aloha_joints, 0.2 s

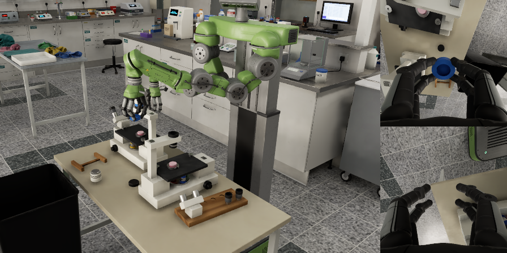R joints 76 -28 83 51 130 135 -24, 177 -570 161, 0 0 -100, 20 98 0, 50, tips 19 -33 147, 18 33 146, -18 33 146, -18 -33 146. L joints -26 50 47 19 117 151 -26, 613 -60 374, 4 -1 -100, 98 19 3, 25, tips 19 20 146, 18 -21 146, -18 -21 146, -18 20 146. Torso joints 713. Base. Camera 1375 1281 976, -58 -72 -39, -78 62 2
[-0.454, 0.868, 0.818, 0.339, 2.034, 2.638, -0.457, 0.20, 0.019, 0.020, 0.146, 0.018, -0.021, 0.146, -0.018, -0.021, 0.146, -0.018, 0.020, 0.146, 1.320, -0.485, 1.448, 0.889, 2.271, 2.347, -0.423, 0.39, 0.019, -0.033, 0.147, 0.018, 0.033, 0.146, -0.018, 0.033, 0.146, -0.018, -0.033, 0.146, 0.713, 0.000, 0.000, 0.000]

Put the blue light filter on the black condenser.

[-0.456, 0.877, 0.805, 0.341, 2.037, 2.634, -0.453, 0.08, 0.017, 0.000, 0.137, 0.020, 0.009, 0.132, -0.016, 0.009, 0.132, -0.016, -0.008, 0.133, 1.318, -0.477, 1.443, 0.884, 2.272, 2.346, -0.420, 0.40, 0.019, -0.033, 0.147, 0.018, 0.033, 0.146, -0.018, 0.033, 0.146, -0.018, -0.033, 0.146, 0.713, -0.039, 0.040, -0.001]
